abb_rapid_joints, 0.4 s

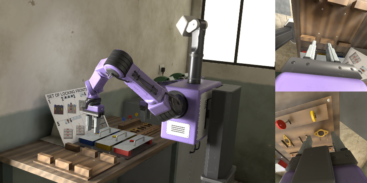R joints 89 69 80 82 -60 -95 46, 526 -464 49, 0 0 -100, -8 -100 0, 67. L joints 149 41 26 116 -36 -72 -30, 450 240 158, 0 0 -100, 100 -5 0, 36. Torso joints 741. Base. Camera -502 1572 667, 47 -86 -19, -87 -48 6
T_ROB_R: MoveAbsJ [88.9,69.3,80.1,82.1,-60.3,-94.8,45.7], vmax, fine, tool0;
T_ROB_R: g_MoveTo 67.5;
T_ROB_L: MoveAbsJ [149.3,40.8,26.5,116.4,-36.0,-72.5,-30.1], vmax, fine, tool0;
T_ROB_L: g_MoveTo 35.7;
Set_torso [740.7];
Set_base [0.0,0.0,0.0];

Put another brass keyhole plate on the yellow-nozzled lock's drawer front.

T_ROB_R: MoveAbsJ [84.7,69.5,83.6,82.0,-62.1,-93.7,45.9], vmax, fine, tool0;
T_ROB_L: MoveAbsJ [148.9,40.8,26.4,116.4,-36.5,-72.0,-30.1], vmax, fine, tool0;
Set_torso [744.0];
